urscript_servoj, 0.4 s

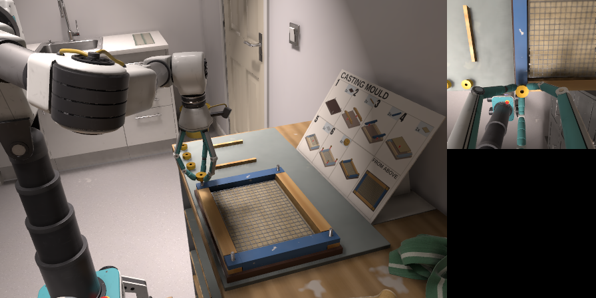R joints 82 57 -99 128 76 -80 -166, 455 -208 936, 0 0 -100, -52 -85 0, 23, tips 0 -17 199, 16 9 200, -15 9 199. Torso joints 446. Base. Camera 316 -1049 1459, 21 86 -47, 96 -27 -6
servoj([1.4303, 0.9937, -1.7275, 2.2316, 1.3345, -1.4040, -2.9018])
rq_move(222)
set_thumb([0.000, -0.017, 0.199])
set_index([0.016, 0.009, 0.200])
set_middle([-0.015, 0.009, 0.199])
set_torso([0.446])
set_base([0.000, 0.000, 0.0000])

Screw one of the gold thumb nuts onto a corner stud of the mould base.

servoj([1.4026, 0.9883, -1.7417, 2.2207, 1.2982, -1.3848, -2.9004])
rq_move(243)
set_thumb([0.000, -0.005, 0.195])
set_index([-0.003, -0.002, 0.192])
set_middle([0.003, 0.001, 0.192])
set_base([0.000, 0.000, -0.0001])
